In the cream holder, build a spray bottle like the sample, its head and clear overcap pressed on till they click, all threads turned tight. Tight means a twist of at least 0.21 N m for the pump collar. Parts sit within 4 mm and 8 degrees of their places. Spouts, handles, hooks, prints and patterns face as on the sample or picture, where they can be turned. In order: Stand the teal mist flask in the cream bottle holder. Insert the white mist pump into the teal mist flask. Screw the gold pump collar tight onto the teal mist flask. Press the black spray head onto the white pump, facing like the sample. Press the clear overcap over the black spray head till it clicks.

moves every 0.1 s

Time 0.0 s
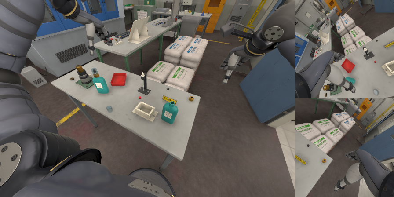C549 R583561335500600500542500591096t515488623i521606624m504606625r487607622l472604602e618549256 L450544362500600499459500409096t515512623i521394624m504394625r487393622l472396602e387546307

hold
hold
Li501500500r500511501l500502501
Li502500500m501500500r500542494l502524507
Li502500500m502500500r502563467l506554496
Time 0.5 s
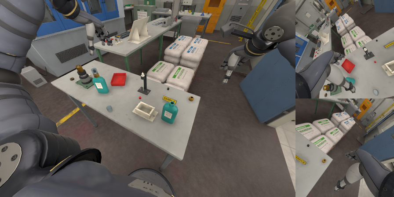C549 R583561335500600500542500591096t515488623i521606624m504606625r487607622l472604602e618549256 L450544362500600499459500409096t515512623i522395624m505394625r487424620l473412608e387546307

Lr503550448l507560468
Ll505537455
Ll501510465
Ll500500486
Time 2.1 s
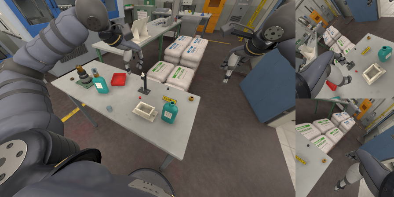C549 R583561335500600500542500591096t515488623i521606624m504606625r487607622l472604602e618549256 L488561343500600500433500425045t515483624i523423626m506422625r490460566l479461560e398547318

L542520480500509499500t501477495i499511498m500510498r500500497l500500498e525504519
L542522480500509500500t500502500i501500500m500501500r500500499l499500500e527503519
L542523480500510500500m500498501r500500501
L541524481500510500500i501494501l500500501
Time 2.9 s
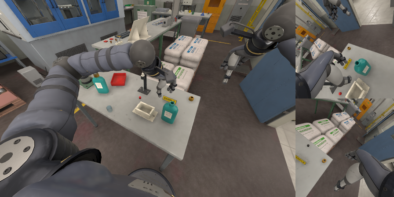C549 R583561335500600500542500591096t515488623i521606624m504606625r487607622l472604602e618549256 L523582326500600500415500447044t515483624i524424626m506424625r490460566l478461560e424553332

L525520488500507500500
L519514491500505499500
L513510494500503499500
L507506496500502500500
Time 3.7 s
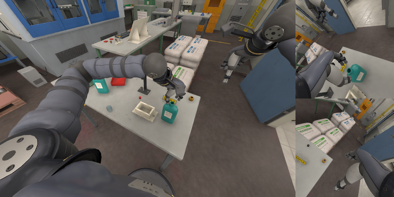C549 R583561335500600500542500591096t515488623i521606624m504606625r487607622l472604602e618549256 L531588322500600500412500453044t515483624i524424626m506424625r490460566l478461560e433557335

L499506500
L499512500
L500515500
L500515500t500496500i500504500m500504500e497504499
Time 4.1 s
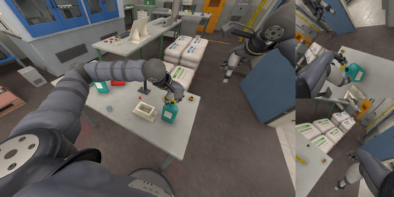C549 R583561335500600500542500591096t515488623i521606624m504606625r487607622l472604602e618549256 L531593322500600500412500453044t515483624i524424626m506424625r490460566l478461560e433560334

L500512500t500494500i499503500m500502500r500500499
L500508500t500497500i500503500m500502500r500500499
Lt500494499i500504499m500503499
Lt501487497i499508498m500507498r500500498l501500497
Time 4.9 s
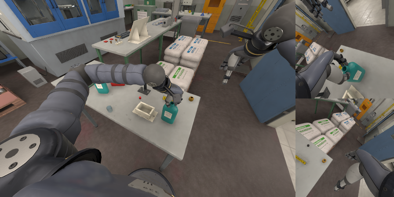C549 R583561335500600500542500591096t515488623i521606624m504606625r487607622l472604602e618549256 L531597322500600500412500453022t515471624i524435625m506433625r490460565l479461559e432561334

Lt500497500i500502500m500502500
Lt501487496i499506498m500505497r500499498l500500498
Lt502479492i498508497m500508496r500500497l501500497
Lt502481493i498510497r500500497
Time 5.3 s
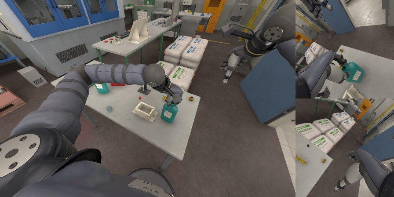C549 R583561335500600500542500591096t515488623i521606624m504606625r487607622l472604602e618549256 L531597322500600500412500453016t516466623i523437625m506435625r490460563l479461557e432561334

Lt501483494m500510496r500500497l501499497
Lr500500497
Lr500500497l500500498
Lr500500497l500500498
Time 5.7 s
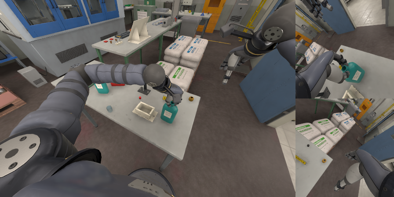C549 R583561335500600500542500591096t515488623i521606624m504606625r487607622l472604602e618549256 L531597322500600500412500453015t516467623i523437625m507435625r490460560l479460554e432561334

hold
L500499500r500499498l500499498
L499491500
L497480501
L490470503500499499500r499499499l500499499
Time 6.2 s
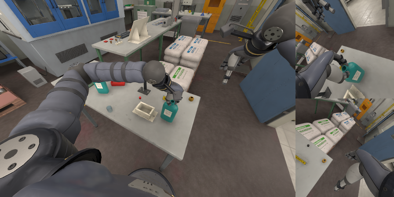C549 R583561335500600500542500591096t515488623i521606624m504606625r487607622l472604602e618549256 L530592323500600500412500453015t516467623i523437625m507435625r491459558l479459552e432559334

L480464507500499498500
L468464511500499498500
L460471514r500499499
L455484516499499499500
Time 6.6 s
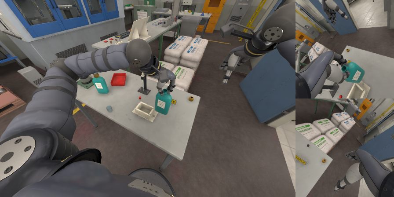C549 R583561335500600500542500591096t515488623i521606624m504606625r487607622l472604602e618549256 L520579327503600500412502452015t516467623i523437625m507435625r490458557l478458552e419554330

L454497516499498499500
L459506514
L468509512500499499500
L478509509
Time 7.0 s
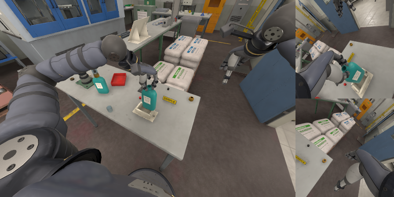C549 R583561335500600500542500591096t515488623i521606624m504606625r487607622l472604602e618549256 L501579334505600499414504450015t516467623i523437625m507435625r490458556l478458551e401555320

L485507505
L492505503
L496502502
hold
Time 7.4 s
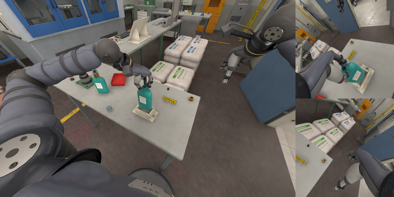C549 R583561335500600500542500591096t515488623i521606624m504606625r487607622l472604602e618549256 L496581336505600499414504450015t516467623i523437625m507435625r490458556l478458551e396556316

L500500500
hold
hold
L500506499
L500512498499499500500
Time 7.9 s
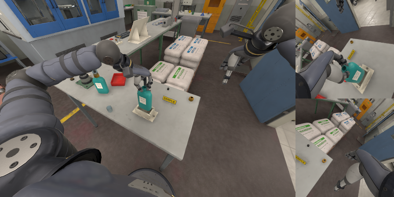C549 R583561335500600500542500591096t515488623i521606624m504606625r487607622l472604602e618549256 L496583336505600499414503450015t516467623i523437625m507435625r490458556l478458551e395556316

L499515498
L499515500
L500518500
L500519500e497502497
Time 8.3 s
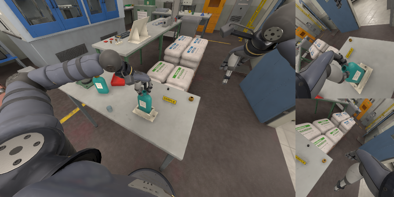C549 R583561335500600500542500591096t515488623i521606624m504606625r487607622l472604602e618549256 L496591335505600498414503449015t516467623i523437625m507435625r490458556l478458551e394558315

L500517500
L500512500
Lt500484495i499509497m499509497r500499499
hold
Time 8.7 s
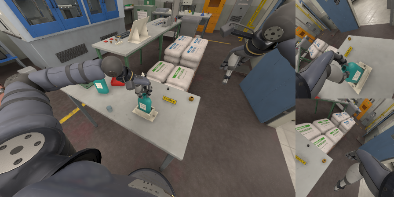C549 R583561335500600500542500591096t515488623i521606624m504606625r487607622l472604602e618549256 L496595335505600498414503449015t515467623i524438625m506435625r490457556l478458551e394559314

hold
hold
L500501500t501487496i499506498m500507498
Lt500496499i500502500m500502500
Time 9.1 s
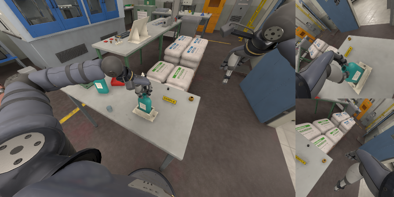C549 R583561335500600500542500591096t515488623i521606624m504606625r487607622l472604602e618549256 L496595335505600498414503449015t515467624i524438625m506435625r490457556l478458551e393559314

Lt500501500i500499500m500499500
L500501500t500502500i500498500m500498500
Lt500503500i500497500m500497500
Lt500504500i500496500m500496500
Lt500510500i500491500m500492500r500502504l500501501
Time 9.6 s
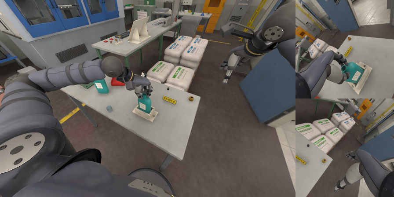C549 R583561335500600500542500591096t515488623i521606624m504606625r487607622l472604602e618549256 L496595335505600498414503449023t514471624i524434625m506431625r490457556l478458551e394559314

Lt501509500m500494500l501502505
Lt501507500r500502507l500501504
L500499499l500501503
L500492499500498500500t500502501r500500504l500500502
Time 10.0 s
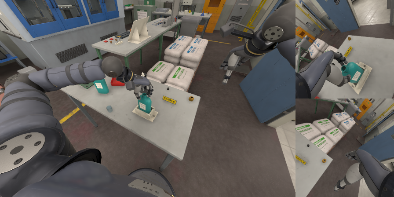C549 R583561335500600500542500591096t515488623i521606624m504606625r487607622l472604602e618549256 L496595335505600498414503449039t515480624i524426625m506426625r490460563l478460556e394559314

L500483501500495500500t500497501i500502501m500503500r500500504l501501504
L500475510500491501500t500497500i500501500m500501500r500500502
L499472521500487501500t501490498i499504499m500505499r500500499l501500501
L498479535500485501500t500497500i500502500m500501500r500500501l500500501
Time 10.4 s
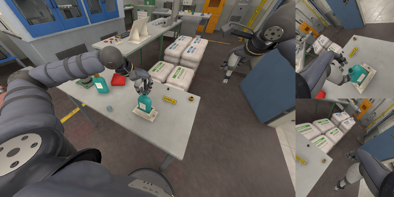C549 R583561335500600500542500591096t515488623i521606624m504606625r487607622l472604602e618549256 L496585340504600499421502438033t515476624i524428625m506428625r490460565l479461559e396557317

L497489547500485502500t500492499i499505500m500504499r500500499l500500499
L496495553500485502500t499501500i500499500m500501500r500500501l500500501
L496498553500484501500t499504500i500499500e516497512
L497500551501485501500m500499501
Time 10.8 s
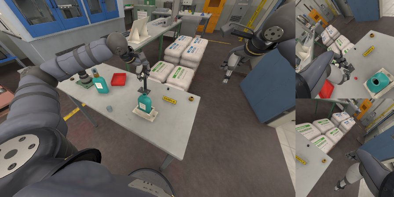C549 R583561335500600500542500591096t515488623i521606624m504606625r487607622l472604602e618549256 L495582358502600499435500424027t515472624i523430625m506431625r490460565l479461559e403556322

L497501548501486502500t500503501
L497503542501487501500
L498504535501489501500
L498505525501493501500
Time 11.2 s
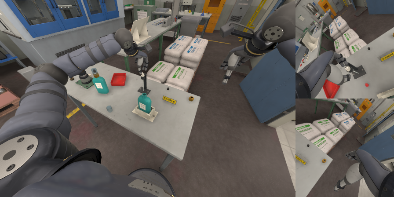C549 R583561335500600500542500591096t515488623i521606624m504606625r487607622l472604602e618549256 L494583380501600499454499411032t515477625i524429625m506430625r490460566l479461560e411556326

L499503516501495501500
L499502509501497500500
L500501505
hold
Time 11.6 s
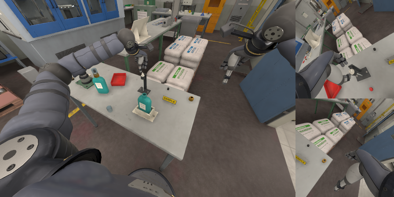C549 R583561335500600500542500591096t515488623i521606624m504606625r487607622l472604602e618549256 L493584384500600500458500409032t515477625i524429625m506430625r490460566l479461560e413556328

hold
hold
L499506499
L499513499
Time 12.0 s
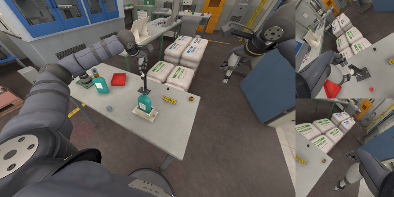C549 R583561335500600500542500591096t515488623i521606624m504606625r487607622l472604602e618549256 L493585385500600500458500409032t515477625i524429625m506430625r490460566l479461560e413557327

L499517500
L500517500t500496500i500503500m500504500
L500514500i500504500
L500510499i500501500m500501499
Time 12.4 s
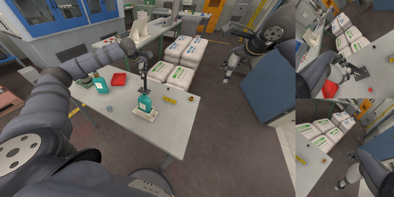C549 R583561335500600500542500591096t515488623i521606624m504606625r487607622l472604602e618549256 L493593385500600500458500409026t515473625i524432625m506433625r490460566l479461560e412560327

Lt501493499i500502500m500503499r500500499l500500499
L500501500t500499500m500501500r499500500l501500500
Lt500501500r500500501l501500500
Lt500497500i500504500m500504500r500500501l500500501
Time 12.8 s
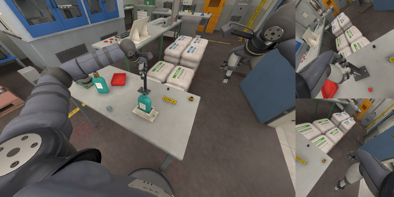C549 R583561335500600500542500591096t515488623i521606624m504606625r487607622l472604602e618549256 L493594385500600500458500409023t515471624i523434625m506434625r490460566l479461560e412560327

Lt500496500i500504500
Li500504500m500505500
Lt500496500i500505500m500504500
Lt500496500m500504500l500500499
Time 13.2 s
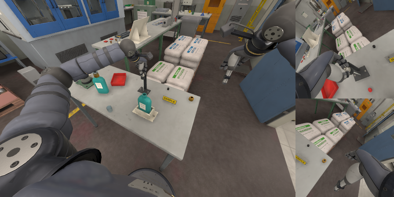C549 R583561335500600500542500591096t515488623i521606624m504606625r487607622l472604602e618549256 L493594385500600500458500409011t515466624i524439625m506440625r490460566l479461560e412560327

Lt500496500i500505500m500504500
Lt500501500i500505500m500504500
Li500505500m500505500
Lt500496499i500501500m500501500
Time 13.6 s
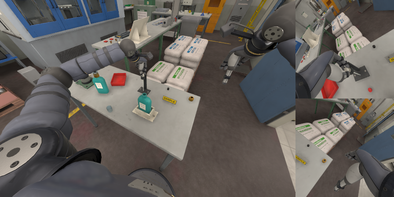C549 R583561335500600500542500591096t515488623i521606624m504606625r487607622l472604602e618549256 L493593385500600500458500409008t515468625i524444626m506445625r490460566l478461559e412560327

Lt501489497i499502499m500501499r500500498l501500499
Lt501483495i499504498m500502498r500500497l501500497
Lt501484495i499506497m500505497r500500497
Li499508497m500507497r500500497l501500497
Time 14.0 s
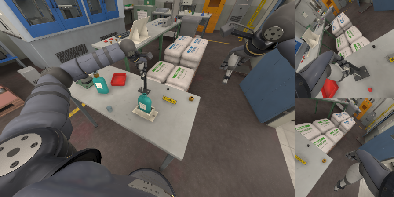C549 R583561335500600500542500591096t515488623i521606624m504606625r487607622l472604602e618549256 L493593385500600500458500409005t515463624i524443625m506443625r490460563l479461557e412560327

Li498508497r500500497
Lr500500497l500500498
Lm499506497r500500497l500500498
hold
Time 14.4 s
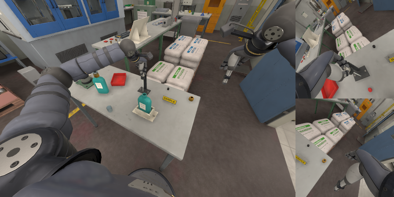C549 R583561335500600500542500591096t515488623i521606624m504606625r487607622l472604602e618549256 L493593385500600500458500409005t515463624i524443625m506444625r490460560l479461554e412560327

L500495500t502486495r500499497l500499498e499494500
L500485500500502500500
L500471500500504500500
L500459499500507499500r499499498l500499499
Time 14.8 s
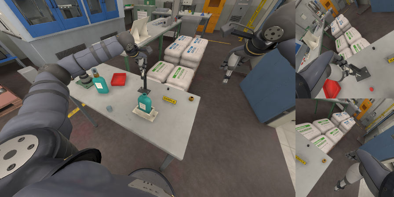C549 R583561335500600500542500591096t515488623i521606624m504606625r487607622l472604602e618549256 L493585385500600500454500411005t515463624i524443625m506444625r490459557l479460552e412557327

L500451499501508499500
L500447500501509499500
L500445498500510499500r500498499l500499499
L500445495500510499500
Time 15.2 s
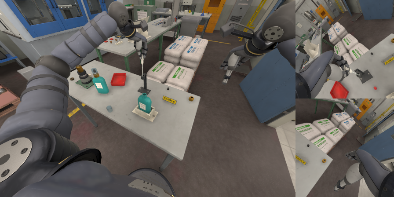C549 R583561335500600500542500591096t515488623i521606624m504606625r487607622l472604602e618549256 L493565384502600501443502418005t515463624i524443625m506444625r490458556l478459551e414550328

L501455482501510499500e501480499
L503471463501510499500
L503483450501509499500
L503489445501509499500
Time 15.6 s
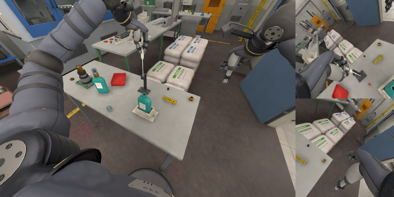C549 R583561335500600500542500591096t515488623i521606624m504606625r487607622l472604602e618549256 L494550368504600502431504428005t515463624i524443625m506444625r490457556l478458551e412544327

L503494445500509499500
L504497446500509499500
L504500450500509499500
L503502456500507499500
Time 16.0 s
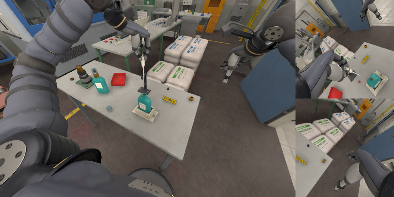C549 R583561335500600500542500591096t515488623i521606624m504606625r487607622l472604602e618549256 L495548345506600503422506438005t515463624i524443625m506444625r490457556l478458551e406545323

L502503466499505500500
L502503477499504500500
L502502486499503500500
L501502492
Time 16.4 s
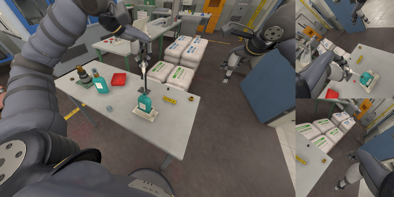C549 R583561335500600500542500591096t515488623i521606624m504606625r487607622l472604602e618549256 L496549336506600502419506442005t515463624i524443625m506444625r490457556l478458551e405545322

L500501496500501500500
hold
hold
hold
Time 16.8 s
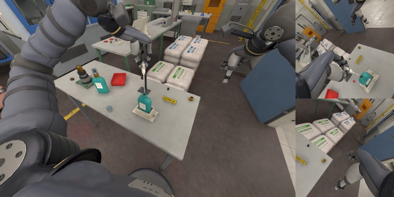C549 R583561335500600500542500591096t515488623i521606624m504606625r487607622l472604602e618549256 L496550336506600502418506442005t515463624i524443625m506444625r490457556l478458551e404545322

L500507500499500500500e496500497
L500514500499500501500
L499519499
L499524499
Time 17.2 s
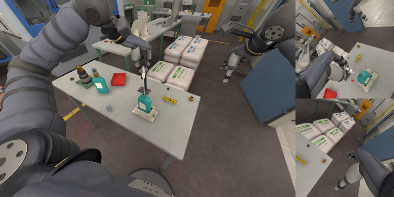C549 R583561335500600500542500591096t515488623i521606624m504606625r487607622l472604602e618549256 L496556335505600501418505442005t515463624i524443625m506444625r490457556l478458551e403546321

L500532500
L500538500
L500540500
L500538500
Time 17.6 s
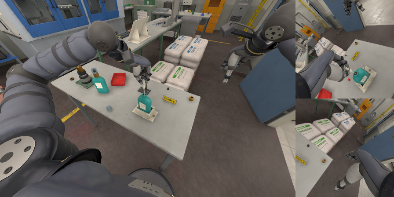C549 R583561335500600500542500591096t515488623i521606624m504606625r487607622l472604602e618549256 L496572336505600501418505442005t515463624i524443625m506444625r490457556l478458551e398552318

L500531500
L500525499
L500522500
L500521500
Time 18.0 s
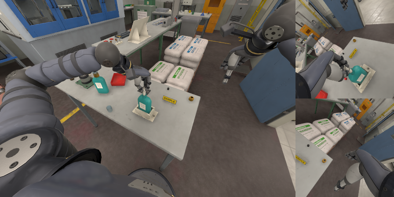C549 R583561335500600500542500591096t515488623i521606624m504606625r487607622l472604602e618549256 L496583336505600501418505442005t515463624i524443625m506444625r490457556l478458551e395556316

L500517500
L500512500
L500506500
hold
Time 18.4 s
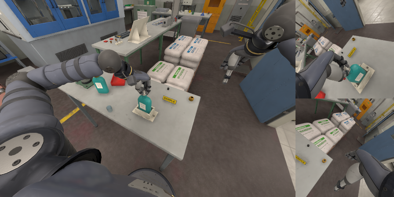C549 R583561335500600500542500591096t515488623i521606624m504606625r487607622l472604602e618549256 L496588336505600501418505442005t515463624i524443625m506444625r490457556l478458551e395558315

Lt502487496i498509497
hold
Lt502490497i499507498m500504498
L500500500t501496499i500502499m500501499
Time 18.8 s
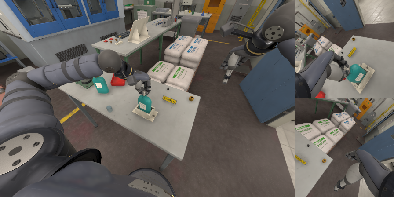C549 R583561335500600500542500591096t515488623i521606624m504606625r487607622l472604602e618549256 L496588336505600501418505442005t515463624i524443626m506444625r490457556l478458551e395558315

L500501500t500501500i500499500m500499500
Lt500502500i500498500m500498500
Lt500503500i500497500m500497500
Lt500504500i500496500m500496500
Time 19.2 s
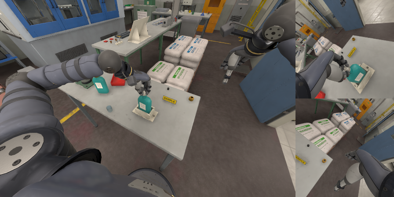C549 R583561335500600500542500591096t515488623i521606624m504606625r487607622l472604602e618549256 L496588336505600501418505442010t515466624i524440626m506442625r490457556l478458551e394558315

Lt500510500i500490500m500489500r500502504l500502504
Li500492500l500501503
Lr500502507l501502506
Lr500500504l501500503
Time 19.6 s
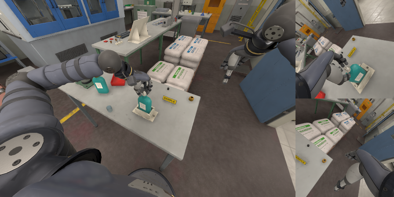C549 R583561335500600500542500591096t515488623i521606624m504606625r487607622l472604602e618549256 L496588336505600501418505442029t515475624i524431626m506431625r490459560l478460555e394558315

R500499498 L500498499r500500504l500500503
R499498491500499500500 L500490499500498500500l500500502
R498496482501498501500 L502481500499495500500t500504500i500496500m501496501r500500502e506490506
R498495470502497502500 L513474504499491500500t500510500i500490500m501490501r500500502
